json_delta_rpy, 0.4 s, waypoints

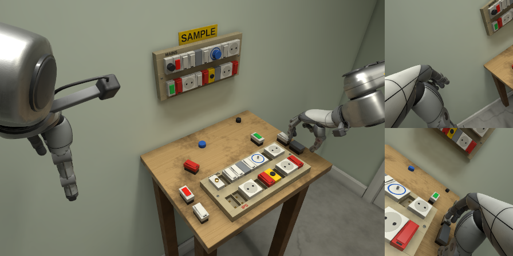R 485 -289 61, 14 0 -99, 99 -2 14, 59, tips 12 13 134, 26 88 136, 7 88 135, -11 44 71. L 502 363 315, 0 0 -100, -100 0 0, 104, tips 9 10 133, 25 -112 135, 6 -113 135, -11 -113 131. Base. Camera 140 355 605, 67 -43 -60, -56 -83 -2

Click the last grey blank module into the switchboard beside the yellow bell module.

{"right": {"position": {"x": 2.5, "y": -11.6, "z": -3.8}, "rotation": {"roll": -0.1, "pitch": -1.0, "yaw": -0.2}, "thumb": {"thumb_x": 0.0, "thumb_y": -0.2, "thumb_z": -0.3}, "index": {"index_x": 0.0, "index_y": 0.2, "index_z": 0.0}, "ring": {"ring_x": 0.0, "ring_y": 0.0, "ring_z": 0.1}}, "left": {"position": {"x": 0.6, "y": 0.5, "z": -0.6}, "rotation": {"roll": 0.1, "pitch": 0.0, "yaw": 0.0}}, "base": {"forward": 0.0, "left": 0.2, "turn_left": 0.0}}
